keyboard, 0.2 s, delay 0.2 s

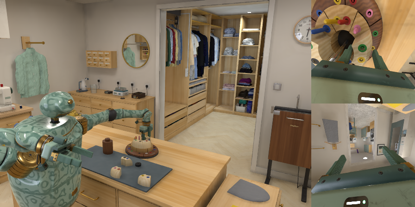R -240 375 758, 95 29 -11, 5 21 98, 110. L -68 731 1815, 0 100 0, 62 0 78, 57. Base. Camera 1671, 0 23 97, 100 -1 0

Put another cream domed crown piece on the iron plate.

L> r20
